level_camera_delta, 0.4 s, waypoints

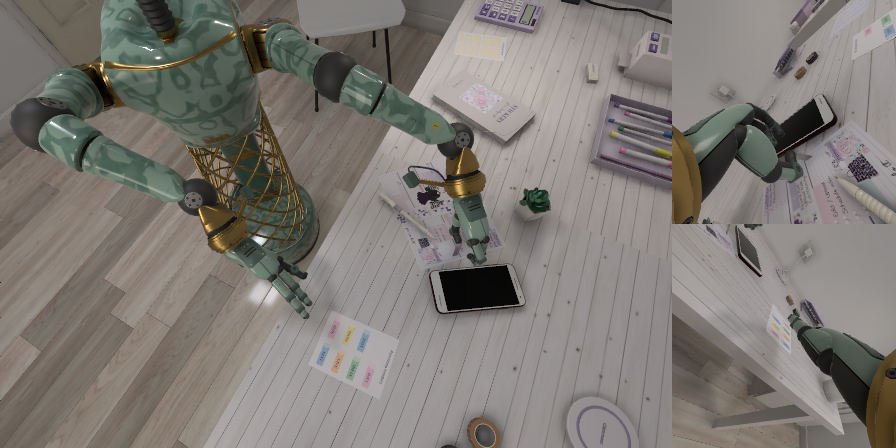R -138 553 148, 4 97 -25, 77 -19 -61, 24, tips 47 87 62, 22 119 84, 3 129 86. L 206 559 210, 9 97 -24, -33 25 91, 15, tips 14 -20 91, 14 -59 91, 5 -37 62. Camera 1346, -5 90 43, 100 5 0

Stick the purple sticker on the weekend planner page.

R500500500500500500501t500500500i501503496m499500500 L496511516508500503499t500500499i500499500
